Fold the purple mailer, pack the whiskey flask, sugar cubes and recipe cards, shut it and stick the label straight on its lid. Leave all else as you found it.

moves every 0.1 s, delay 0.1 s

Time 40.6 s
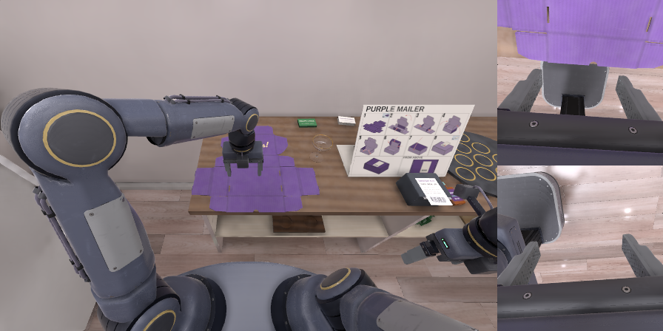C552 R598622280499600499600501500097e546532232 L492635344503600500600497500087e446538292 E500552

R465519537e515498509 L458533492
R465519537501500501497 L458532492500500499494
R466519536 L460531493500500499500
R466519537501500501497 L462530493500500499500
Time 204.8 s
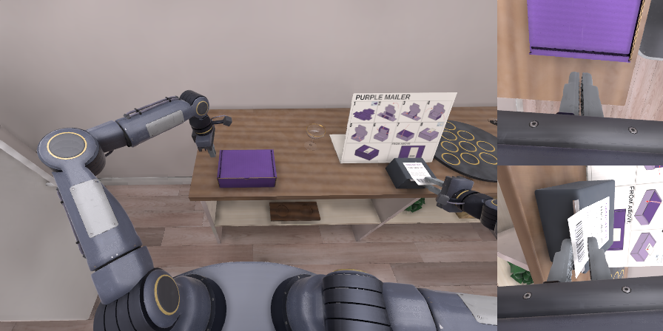C552 R668656353500556583500417556004e631592243 L465646377510599500501500400003e407578319 E500552

hold
hold
R499503497500500500500
R499495499505500500500e502514490
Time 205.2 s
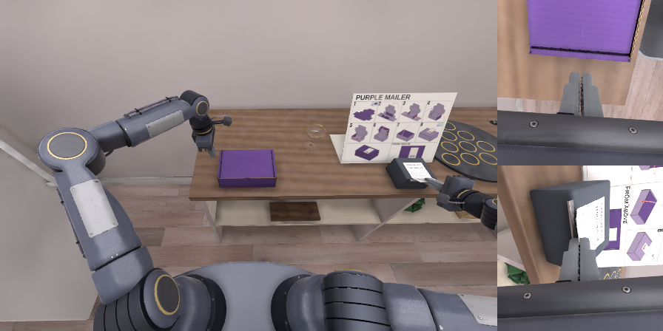C552 R668655354500554584500416554000e631593242 L465646377510599500501500400003e408578319 E500552

R499486500511500500500e502526480
R499473500513500500500e501527478
R498468500512500500500e499522480
R493467500510500499500e498516483
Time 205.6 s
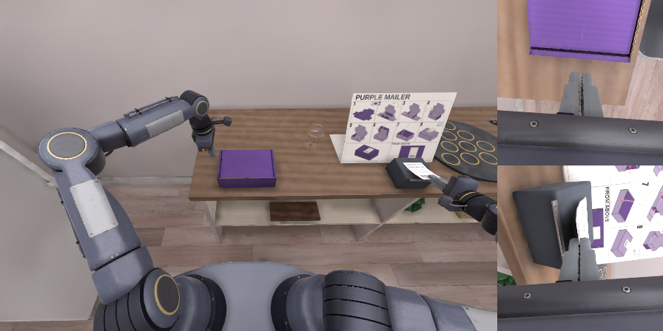C552 R668647354500540592500408540000e631603234 L465646377510599500501500400003e407578319 E500552

R486473501509500499500e497517483
R474481502506500500500e497514485
R462488503505500501500e496508485
R451494504e496503487
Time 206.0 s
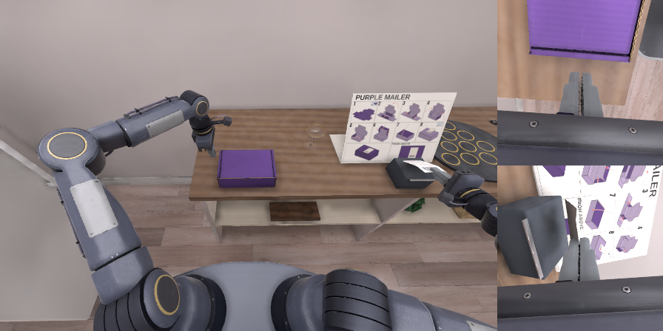C552 R659639355500531595500405531000e630608228 L465646377510599500501500400003e407578319 E500552

R444498504e496497489
R441498505501499499500e498488497
R442500504501499500500e498476503
R441499505e499469511
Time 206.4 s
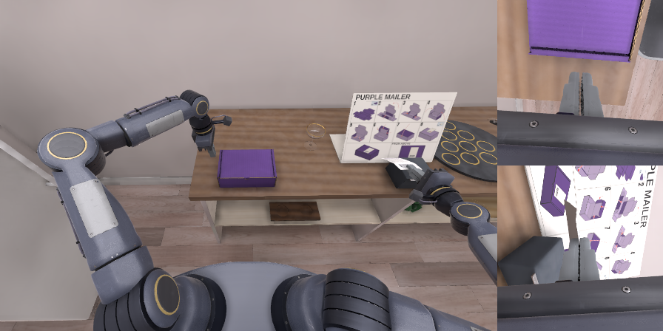C552 R636638357500529596500404529000e628603226 L465646377510599500501500400003e407578319 E500552

R442501504501500500500
R441498505
R442500504
R441499505
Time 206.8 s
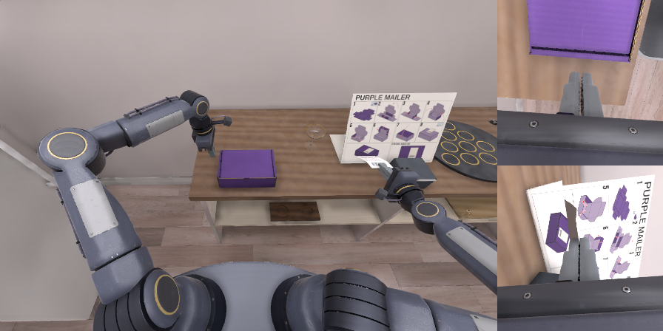C552 R612639360500528596500404528000e628590234 L465646377510599500501500400003e408578319 E500552

R442500505501500500500e501478539
R442500505e502487543
R443500504e500491549
R443500504e495487557
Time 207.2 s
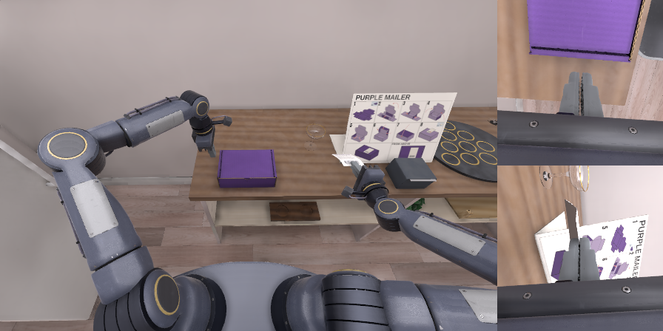C552 R589639362500527596500404527000e628583252 L465646377510599500501500400003e408578319 E500552

R442500504501499500500e492493562
R442499504e488498566
R443499504501500500500e483503570
R442500505e475505575
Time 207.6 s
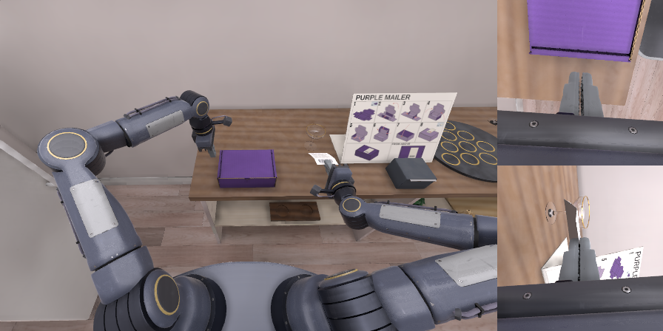C552 R565640364500526597500403526000e624582278 L465646377510599500501500400003e408578319 E500552

R443500505e468508572
R442499505e459507570
R442499504501500500500e451507566
R441499505e449513560
